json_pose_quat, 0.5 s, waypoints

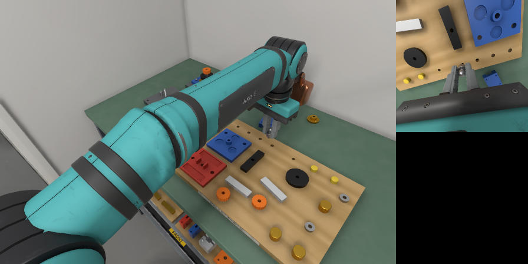R 782 175 89, 0 -1 -100, -5 100 -1, 16. Camera 359 -127 560, 38 63 -68, 81 -58 -8
{"arm": {"position": [0.782, 0.175, 0.089], "rotation": [0.000, 0.026, -1.000, 0.003], "gripper": 0.016}}

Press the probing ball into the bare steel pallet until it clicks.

{"arm": {"position": [0.712, 0.376, 0.116], "rotation": [0.001, 0.026, -1.000, 0.000], "gripper": 0.000}}
